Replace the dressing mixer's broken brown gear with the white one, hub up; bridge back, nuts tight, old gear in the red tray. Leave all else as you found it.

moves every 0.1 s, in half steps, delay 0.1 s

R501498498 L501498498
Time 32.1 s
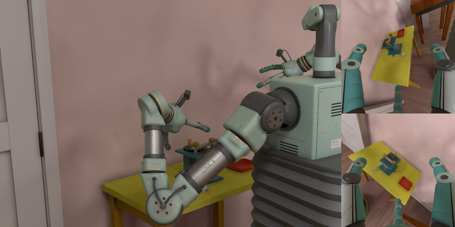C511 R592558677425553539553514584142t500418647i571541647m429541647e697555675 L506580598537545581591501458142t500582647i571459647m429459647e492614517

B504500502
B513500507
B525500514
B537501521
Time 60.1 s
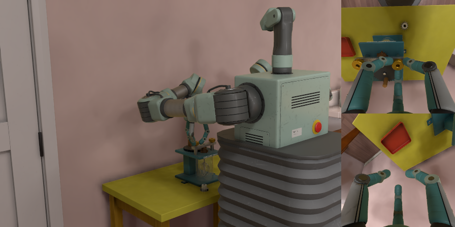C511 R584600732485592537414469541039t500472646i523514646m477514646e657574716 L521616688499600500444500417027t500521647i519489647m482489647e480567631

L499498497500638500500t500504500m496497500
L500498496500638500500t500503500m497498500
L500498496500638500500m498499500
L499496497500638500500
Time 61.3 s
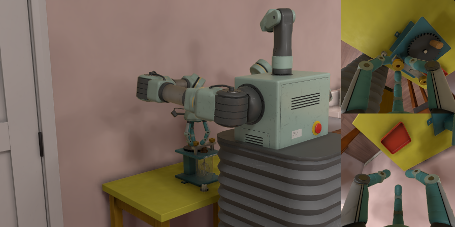C511 R584600732485592537414469541039t500472646i523514646m477514646e657575716 L521616688500600500482500598035t500525647i522487647m478487647e479551631

L499496497500638500500
L499496497499638502500
L500496496499638502500
L500498496500640500500
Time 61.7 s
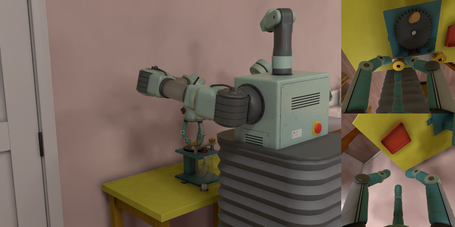C511 R584600732485592537414469541039t500472646i523514646m477514646e657575716 L521616688500600500559500580035t500525647i522487647m478487647e480546631

L500498496500640500500
L500498496500640500500e505492504
L501496498500638500500
L501498498500638500500
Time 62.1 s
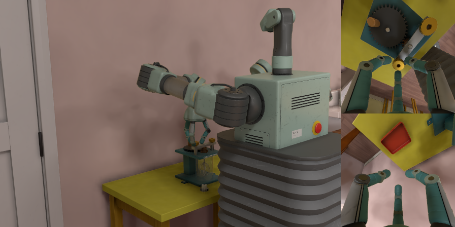C511 R584601732485592537414469541039t500472646i523514646m477514646e657575716 L521616688500600500599500511035t500525647i522487647m478487647e481542631

L499498497500638500500
L500498496500640500500
L500496496499640502500
L500498496499640502500
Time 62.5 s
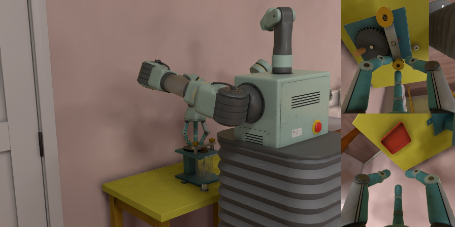C511 R584601732485592537414469541039t500472646i523514646m477514646e657574716 L521616688500600500575500434035t500525647i522487647m478487647e482539631

L499498497499638502500
L499498497500630500500t500496500i495503500m504503500
L501496498500594500500t500495500
Lt500495500i494503499m505503500
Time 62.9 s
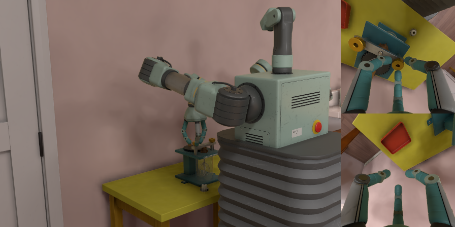C511 R584601732485592537414469541039t500472646i523514646m477514646e657574716 L521616688500600500506500400031t500524647i520488647m480488647e483537632

L500498496500518500500t500495500i494503499m505503500
Lt500495500i499501499m505503500
Lt500498499i498502499m502501499
Lt500496498i493505497m506503497
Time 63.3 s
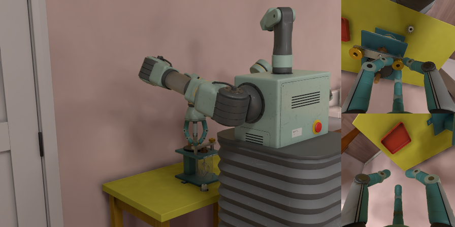C511 R584600732485592537414469541039t500472646i523514646m477514646e657574716 L521616688500600500492500400024t500520647i518489647m483490648e483536632

Lt500494497i490507495m508505495
L501498498500496500500i490506495
L502496496500484500500
L502494496500464500500i491505496
L502494496500428500500
L499494497500396500500
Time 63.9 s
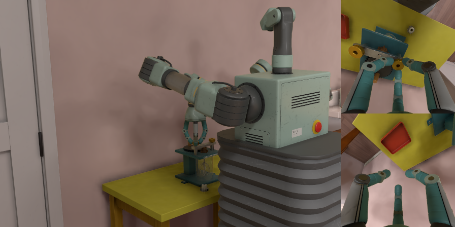C511 R584601732485592537414469541039t500472646i523514646m477514646e657574716 L522616688500600500504500400022t500519647i517490647m484490646e483536632

L499494497501374498500t500493497i490506495m509505496
L500494496501366498500t500492496i489506494m510506495
L500494496502364501500t500491496i488507494m511506495e492522498
L501494498500364500500
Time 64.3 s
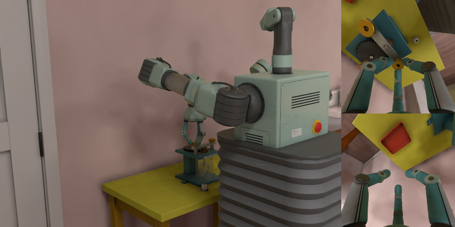C511 R584600732485592537414469541039t500472646i523514646m477514646e657574716 L521616688500600500562500421022t500519647i517490647m484490646e482538632

L501494498500364500500
L499492497500364500500
L499492497502364501500
L499494497502364501500
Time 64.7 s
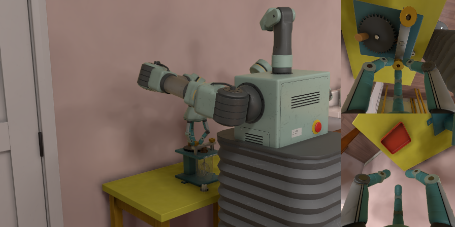C511 R584600732485592537414469541039t500472646i523514646m477514646e657574716 L522616688500600499599500490022t500519646i516490647m484490647e481541632

L499494497502364501500
L499492497502364501500
L499492497500362500500
L499492497500362500500
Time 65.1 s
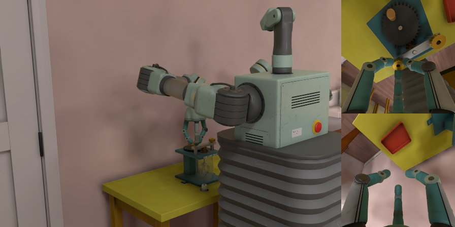C511 R584601732485592537414469541039t500472646i523514646m477514646e657574716 L522616688500600500576500565022t500519646i516490647m483491647e481544632

L499492497500362500500
L500496496502364501500
L502498496502364501500e496536500
L502498496500364500500
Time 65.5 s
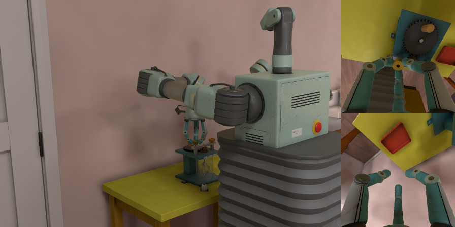C511 R584600732485592537414469541039t500472646i523514646m477514646e657574716 L521615688500600500505500600022t500519646i516490646m483491647e480547631

L500498496500364500500
L499498497500364500500
L500498496500364500500
L500496496500364500500
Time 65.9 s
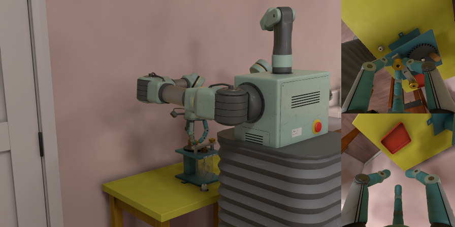C511 R584601732485592537414469541039t500472646i523514646m477514646e657574716 L521615688500600500432500573022t500519646i516490646m483491647e479553631

L500496496500364500500
L499496497502364501500
L501498498502364501500i490508495m512505494
L502496496500364500500
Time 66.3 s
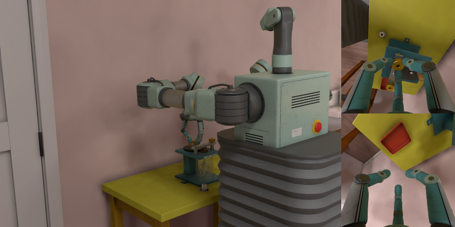C511 R584601732485592537414469541039t500472646i523514646m477514646e657574716 L521615688500600500400500491022t500519646i516490646m483491647e479559631

L502496496501364498500
L500496496501364498500
L500498496500364500500e509542504
L499496497500372500500
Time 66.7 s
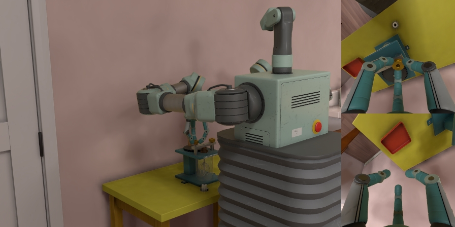C511 R584601732485592537414469541039t500472646i523514646m477514646e657574716 L522615688500600500430500428022t500519646i517490647m484490646e479563631

L501498498500410500500
L501496498500452500500
hold
Lt500494498i492505496m507504497
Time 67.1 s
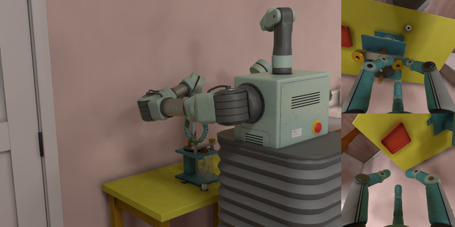C511 R584600732485592537414469541039t500472646i523514646m477514646e657574716 L522615688500600500482500402022t500519646i517491647m484490646e480568632

L500498496
R496496494 L500494496
R484496483498496499500 L496478494
R466496469496494500500 L489462490504500502500
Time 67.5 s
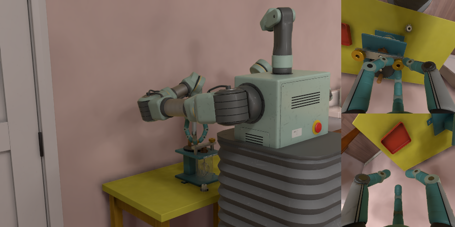C511 R584600732485592537414469541039t500472646i523514646m477514646e657574716 L522615688500600500484500401022t500520647i517490647m484491646e481568632

R440498445494488499500 L461466475509500504500
R420496427493484501500e420488524 L430486456515500505500
R405496415491480500500e402486524 L406518442517500506500
R401496411491480500500e391490519 L401546438515500505500
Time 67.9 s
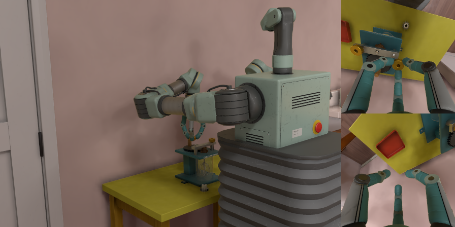C511 R575601725483593533412470537039t500472646i523514646m477514646e647574719 L516610685498600504483503401022t500520647i517490647m484491646e475566627

R399496410491480500500 L415576446507500503500
R402498412490480502500 L432596457498500499500
R411498418490480502500 L447612468490500498500
R422498427492482503500 L455618474488500497500
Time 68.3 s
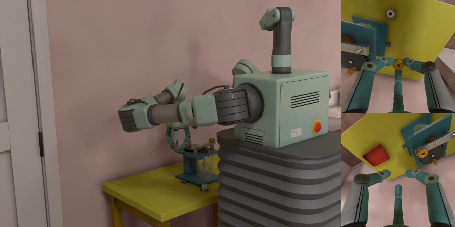C511 R558600710479594526408472528039t500472646i523514646m477514646e628572722 L501621676497599510483509402022t500520647i517490647m484491646e465574612

R439498442495486502500 L462618478486500496500
R455498459496490500500 L468612478488500497500
R476496475 L477594483491500496500
R490496489 L487576490
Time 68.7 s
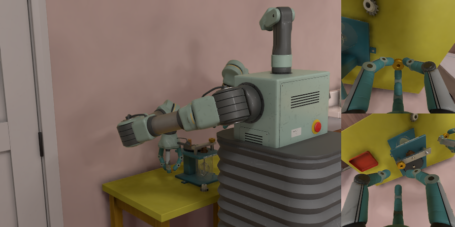C511 R546601700476595521406472520039t500472646i523514646m477514646e613573721 L493642672499600502484502401022t500520647i517490647m484491646e465585607

R500496496499500502500 L495556496498500499500
L501542498
L501524498
R501498498
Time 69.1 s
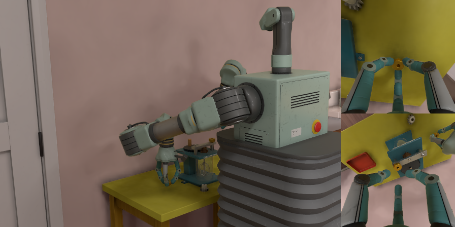C511 R544600698476595519406472520039t500472646i523514646m477514646e612574721 L492655671500600500484500401022t500520647i517490647m484491646e467593605

L501500498
hold
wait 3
R503498499 L503496499
hold
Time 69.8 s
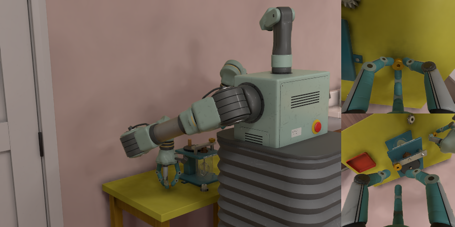C511 R544601698476595519406472520039t500472646i523514646m477514646e612574721 L492656671500600500484500401022t500520647i517490647m484491646e467593605

hold
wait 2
L500498500
L500500500502500501500
L500506500
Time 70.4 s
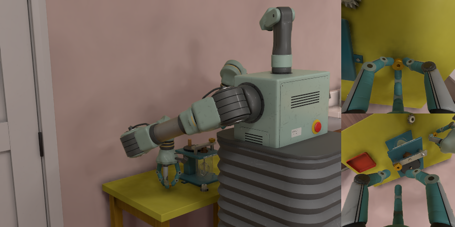C511 R544601698476595519406472520039t500472646i523514646m477514646e612574721 L492656671500600500484500401022t500520647i517490647m484491646e468593605

L501510498
L501512498
L501510498
L501510498
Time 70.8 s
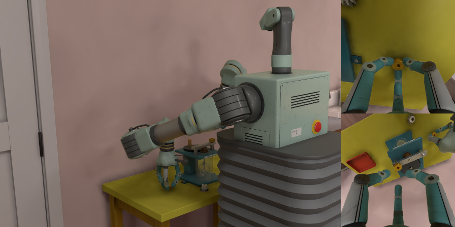C511 R544601698476595519406472520039t500472646i523514646m477514646e612574721 L492657672500600500484500401022t500520647i517490647m484491646e468594605

L501512498
L501496498t500492496i491505496m508504496
hold
Li491505496m509505496
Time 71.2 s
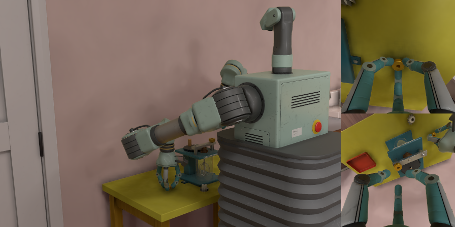C511 R544600698476595519406472520039t500472646i523514646m477514646e612574721 L492658672500600501484500401022t500519646i516490647m484491646e468595605

hold
hold
hold
R497502501495504496500 Lt500494497i492505496m508504496
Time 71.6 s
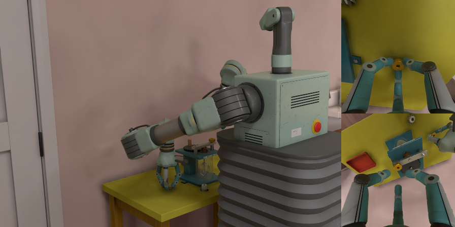C511 R544601698476595519406472520039t500472646i523514646m477514646e612574721 L492658672500600500484500401022t500519646i516490647m483491646e468594605

R493510506489508490500e490498498 L501498498t500497499i497502499m503502499
R486518511482514482500e481492498 Lt500501500i501500500m499500500
R480526515478520476500 Lt500502500i502499500m498499500
R479534517475522473500 Lt500503500i503499500m498498500
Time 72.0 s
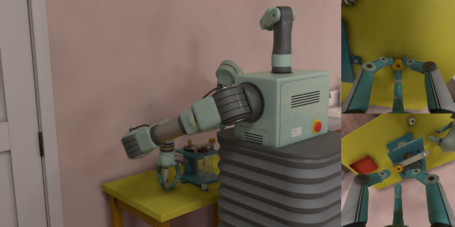C511 R542604700485598512406482529039t500472646i523514646m477514646e609573721 L492658672500600500484500401025t500521646i518489647m482490647e468594605

R480540515477520474500 L501494498t500499500i500500499m501500500
R486544511483516481500 L501478498t500503500i503498500m497498500
R490550506488510488500t500504500i497498500m503498500 L502458496500504500500t500509500i508496500m492495500
R497548501 L500434491502516501500
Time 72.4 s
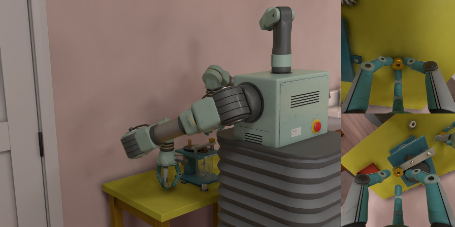C511 R540610702498600502408498539039t500472646i523514646m477514646e605574720 L492656672500600500484500401029t500523646i519488647m481489647e468594605

R500540500499502497500t500504500i496498500m504498500 L498420486505532504500
R501524498t500504500i496498500m504498500 L494418480507552508500
R501510498t500504500i496498500m504498500 L494426475508566511500
Rt500504500i496497500m504497500 L491434472507576512500
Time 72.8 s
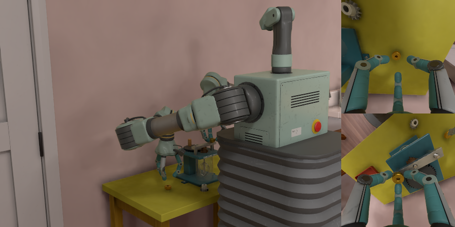C511 R540617703500600500409500540028t500478646i519511646m481511646e605579718 L491644670497600504464503407045t500530646i526485647m474485647e464586604

Rt500504500i496497500m504497500 L491440472507578512500
Rt500501500i500499500m500499500 L493440472505578513500
Rt500503499i496497498m505497498 L494442471504576515500
Rt500507497i492495495m509495495 L493440472503576517500
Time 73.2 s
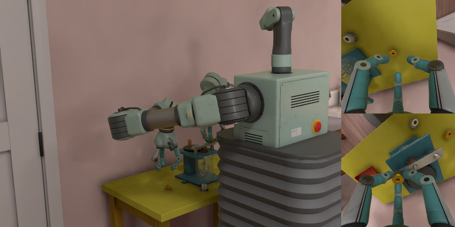C511 R540617702500600500408500540025t500479647i517510647m482510647e605579718 L489634665493599510426502433045t500531646i526485647m473484647e459576599

Rt500509496i489494494m511494494 L491442472505576518500
Ri490494495 L491440472504576520500
L492442470501576521500
L494440471500576522500
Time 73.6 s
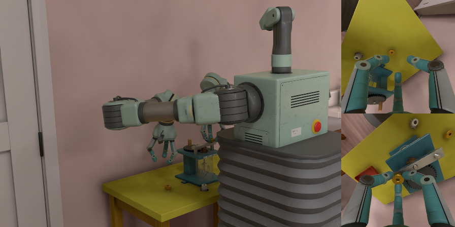C511 R540617703500600500409500540022t500480646i516510646m484510646e605579718 L487624661488598518404493473045t500531646i526485647m473484647e455566593

L493442472500576524500
L493442472499576526500
L491442472498574528500
L491440472498574528500
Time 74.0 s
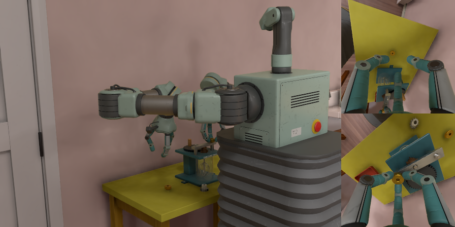C511 R540617703500600500409500540022t500480646i516510646m484510646e605579718 L486614656484596524404479517045t500531646i526485647m473484647e452556588

L493442472496572527500
L495446473496568527500
L495452478495560524500
L495462482497546521500
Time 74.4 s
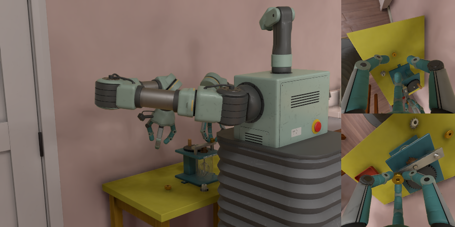C511 R540617703500600500409500540022t500480646i516510646m484510646e605579718 L484605652480593530424466555045t500531646i526485647m473484647e451547581

L498472486497532516500
L500484491498518510500
hold
hold
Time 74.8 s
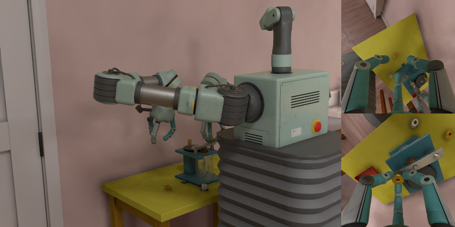C511 R540617703500600500409500540022t500480646i516510646m484510646e605579718 L483600650477592533439460569045t500531646i526485647m473484647e451542577

hold
R501496498499486502500
R503496499499466502500
R503496499499428502500
R503496499500396500500
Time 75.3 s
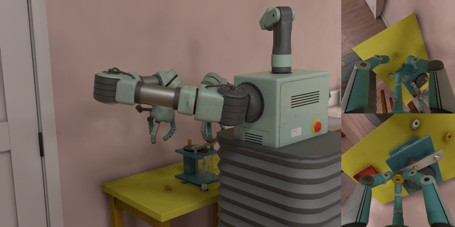C511 R540617702500600500406500534022t500480646i516510646m484510646e605579719 L483600650477592533439461569045t500531646i526485647m473484647e451542577

R503496499500374500500
R501496498500366500500
R501496498500364500500
R503496499500364500500
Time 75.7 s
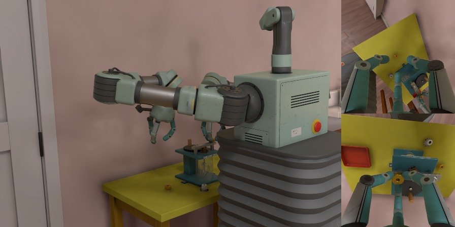C511 R540617702500600500405500468022t500480646i516510646m484510646e606573720 L483600650477592533439461569045t500531646i526485647m473484647e451542577

R503496499500364500500
R503496499500364500500
R501496498499364502500
R503496499499364502500
